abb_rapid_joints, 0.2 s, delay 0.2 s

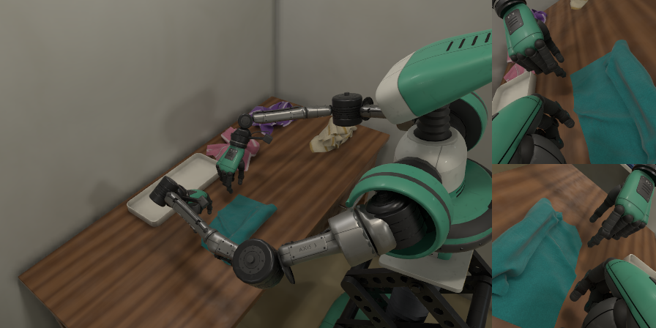R joints 83 10 -79 50 104 -66 -55, 585 48 840, -5 -1 -100, 3 100 -1, 22, tips 15 21 124, 15 72 125, 6 44 74, -10 40 66, -22 39 59. L joints 66 39 -48 63 94 -84 -65, 577 230 844, -9 -1 -100, -17 99 1, 45, tips 15 -6 124, 15 -88 125, 6 -44 74, -10 -40 66, -22 -39 60. Torso joints 222. Base. Camera -20 814 1708, 46 -63 -62, -83 -56 -4
T_ROB_R: MoveAbsJ [83.0,9.9,-79.0,50.5,104.2,-65.7,-55.2], vmax, fine, tool0;
T_ROB_R: g_MoveTo 21.7;
T_ROB_R: Set_thumb [14.7,21.4,124.3];
T_ROB_R: Set_index [15.5,72.3,125.4];
T_ROB_R: Set_middle [6.3,43.8,74.4];
T_ROB_R: Set_ring [-10.1,40.2,66.0];
T_ROB_R: Set_little [-21.6,39.2,59.2];
T_ROB_L: MoveAbsJ [66.1,39.2,-48.3,63.2,94.3,-84.3,-65.2], vmax, fine, tool0;
T_ROB_L: g_MoveTo 45.4;
T_ROB_L: Set_thumb [15.1,-5.5,124.5];
T_ROB_L: Set_index [15.0,-88.3,125.4];
T_ROB_L: Set_middle [5.8,-43.7,74.2];
T_ROB_L: Set_ring [-9.6,-40.0,66.1];
T_ROB_L: Set_little [-21.7,-39.2,59.6];
Set_torso [221.7];
Set_base [0.0,0.0,0.0];

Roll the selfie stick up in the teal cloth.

T_ROB_R: MoveAbsJ [81.7,8.4,-79.1,48.7,103.6,-64.6,-56.1], vmax, fine, tool0;
T_ROB_R: g_MoveTo 21.9;
T_ROB_R: Set_thumb [14.9,21.1,124.3];
T_ROB_R: Set_index [15.4,72.4,125.4];
T_ROB_R: Set_middle [6.2,43.6,74.2];
T_ROB_R: Set_ring [-10.1,40.2,65.8];
T_ROB_R: Set_little [-21.3,39.4,58.5];
T_ROB_L: MoveAbsJ [64.8,38.4,-48.5,62.4,93.8,-82.9,-66.2], vmax, fine, tool0;
T_ROB_L: g_MoveTo 29.3;
T_ROB_L: Set_thumb [15.0,-13.2,123.6];
T_ROB_L: Set_index [14.8,-78.0,125.5];
T_ROB_L: Set_middle [5.9,-43.4,74.8];
T_ROB_L: Set_ring [-9.6,-40.0,66.0];
T_ROB_L: Set_little [-21.6,-39.1,59.5];
Set_base [-0.1,0.0,0.0];
